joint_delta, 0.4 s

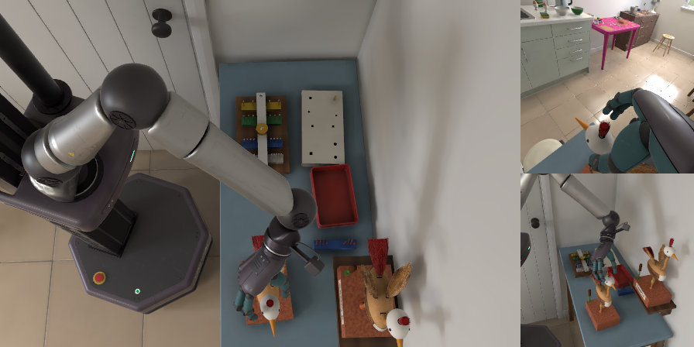R joints -18 40 -20 89 144 -68 -19, 560 -127 1115, 33 -34 -88, -67 -75 4, 62, tips 15 8 124, 24 85 125, 6 85 125, -10 40 62, -22 40 56. Torso joints 814. Base. Camera 569 -197 2178, -10 29 -95, 95 32 0

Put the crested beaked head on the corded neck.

R447444520497508410512499t500501500i500500500m500500500r500500503l500499503 B500500500
